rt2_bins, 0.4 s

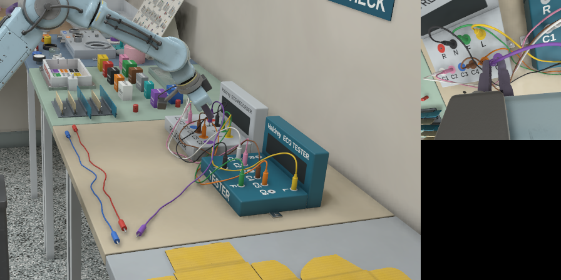R 157 -671 124, 3 -57 -82, -100 5 -7, 11. Base. Camera -1291 -114 659, 87 -34 -37, -34 -94 8

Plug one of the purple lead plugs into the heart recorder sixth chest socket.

0 129 129 104 117 141 140 255 128 128 128
